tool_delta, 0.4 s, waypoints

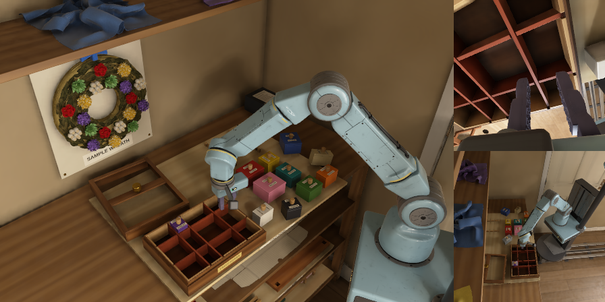R -11 895 913, 0 100 0, 85 0 52, 28. Camera 1015, 0 60 80, 100 0 0

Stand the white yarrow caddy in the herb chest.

R466605511499500495500
